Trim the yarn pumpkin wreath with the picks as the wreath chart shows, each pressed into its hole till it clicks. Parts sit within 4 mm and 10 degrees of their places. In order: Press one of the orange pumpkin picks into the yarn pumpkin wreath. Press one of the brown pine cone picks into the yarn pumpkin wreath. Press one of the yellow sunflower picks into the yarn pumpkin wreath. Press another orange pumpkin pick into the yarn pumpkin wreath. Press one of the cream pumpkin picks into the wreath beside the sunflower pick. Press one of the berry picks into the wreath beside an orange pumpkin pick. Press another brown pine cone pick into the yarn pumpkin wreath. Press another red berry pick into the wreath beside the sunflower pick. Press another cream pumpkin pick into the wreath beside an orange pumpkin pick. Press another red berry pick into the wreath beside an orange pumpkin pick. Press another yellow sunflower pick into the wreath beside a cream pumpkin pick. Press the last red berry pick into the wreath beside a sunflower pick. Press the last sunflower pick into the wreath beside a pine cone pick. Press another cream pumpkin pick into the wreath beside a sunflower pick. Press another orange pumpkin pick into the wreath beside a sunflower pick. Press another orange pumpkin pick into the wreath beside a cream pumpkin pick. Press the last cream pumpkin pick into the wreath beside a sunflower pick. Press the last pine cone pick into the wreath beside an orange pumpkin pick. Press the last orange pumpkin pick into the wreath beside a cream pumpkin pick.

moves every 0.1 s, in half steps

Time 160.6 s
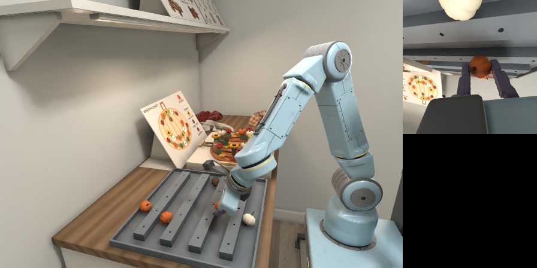C520 R509612401461585534468522408034e581516418

R521494501499562498500
R521496501501564497500
R522498500501564497500
R521498501499562498500
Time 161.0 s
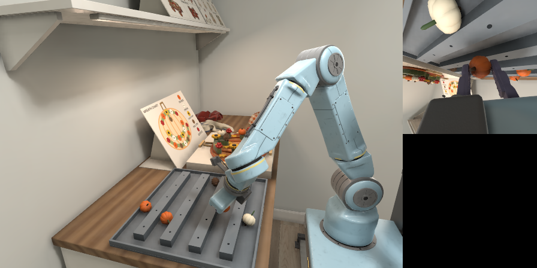C520 R514611401485586548426523437034e575518416

R521498498499562498500
R521500498499562498500
R519500498497562499500
R520500499497564499500
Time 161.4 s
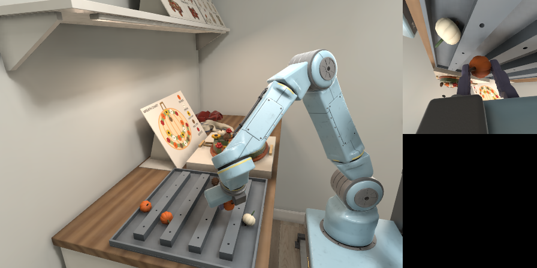C520 R519611401510587548405522479034e570520415

R517500498497562499500
R516502497499562498500
R514502497499564498500
R514502497498562501500
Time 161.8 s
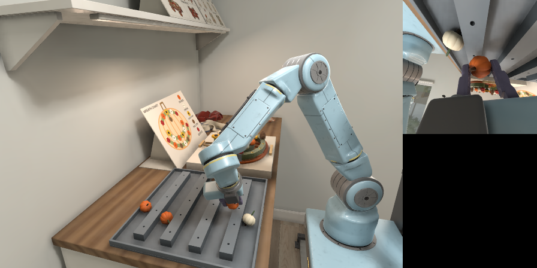C520 R522611400529587539405523519034e566522415

R513504498498562501500
R510504497498562501500
R507504497498564501500
R506506495498562501500
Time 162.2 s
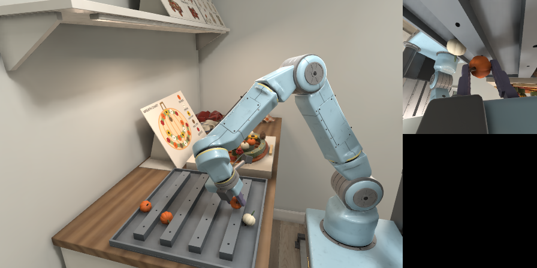C520 R524612400543588520424523561034e565523418

R503508496498560501500
R501514497498542501500
R500516500498522501500
R500512500500508500500
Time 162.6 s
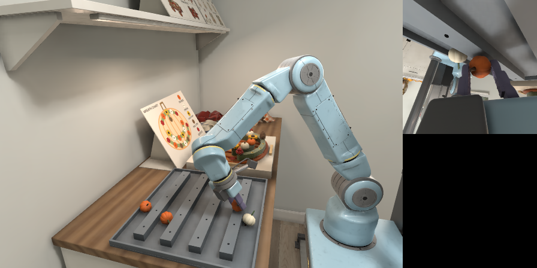C520 R524615399546588504448524582034e564524420

hold
R500500500
hold
R500500500500500500510
R500500500500500500509
